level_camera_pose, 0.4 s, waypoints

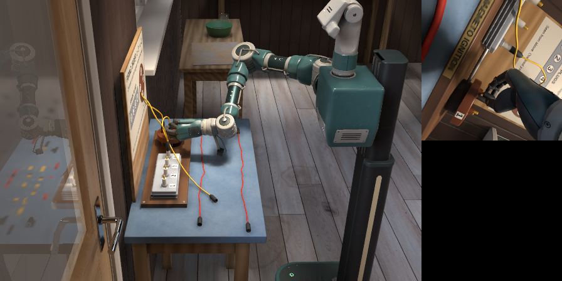R -151 901 1684, -66 16 73, -74 0 -67, 9, tips 14 34 125, 24 57 125, 5 58 125, -10 43 56, -22 42 51. Base. Camera 1001, 0 49 87, 100 0 0
R462725671434516573426500433009t500500500i500500500m500500500r500500500l500500500 B500500500

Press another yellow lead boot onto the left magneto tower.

R463728672434516573426500433000t505528489i497486494m500487493
